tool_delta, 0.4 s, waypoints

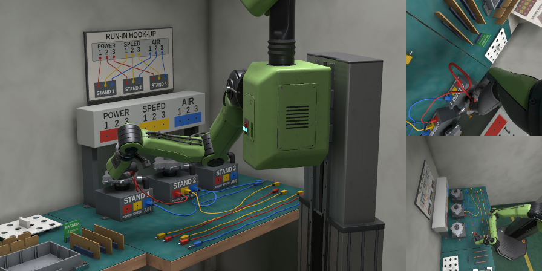R -229 540 1951, 32 40 86, -83 56 5, 2, tips 12 34 125, 16 57 126, 7 44 64, -10 43 57. Base. Camera 733, 0 21 98, 100 1 0

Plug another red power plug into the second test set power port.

R525474532507503514499t502510497i501490497m500501500r500500500 B500500500
